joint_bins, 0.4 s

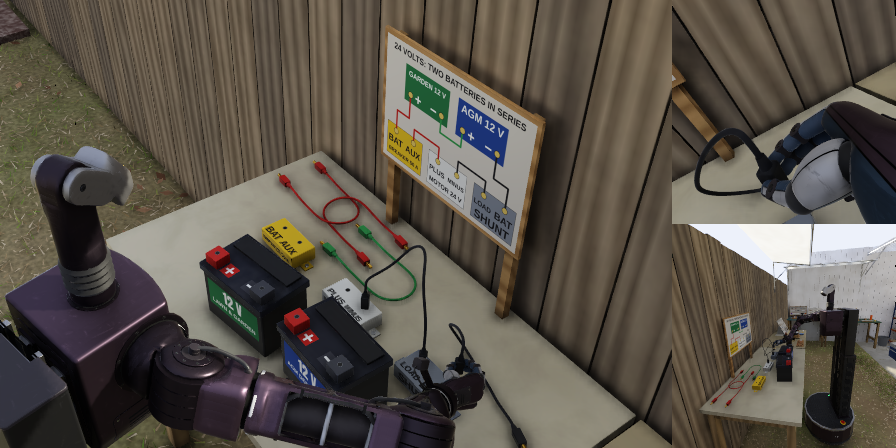R joints 71 56 -121 91 142 41 31, 580 -260 915, 65 62 -43, 68 -73 -3, 12, tips 13 27 104, 19 51 106, 5 51 106, -8 36 47, -18 35 42. Torso joints 739. Base. Camera -298 -783 2115, 55 52 -65, 69 -73 0

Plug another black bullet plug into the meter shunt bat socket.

127 127 128 127 128 128 128 1 126 123 130 129 131 129 128 129 128 128 128 128 128 128 128 128 128 128 128
